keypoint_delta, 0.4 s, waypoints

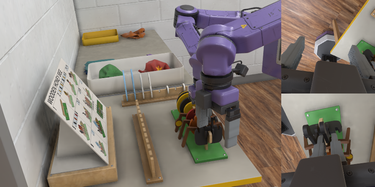R 168 532 887, 0 100 -1, -99 0 -12, 15. L 142 401 606, 0 100 0, -43 0 90, 94. Base. Camera 688, -4 42 90, 100 10 0

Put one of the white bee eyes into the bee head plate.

R501481500496500501505501502 L500499501 B500500501
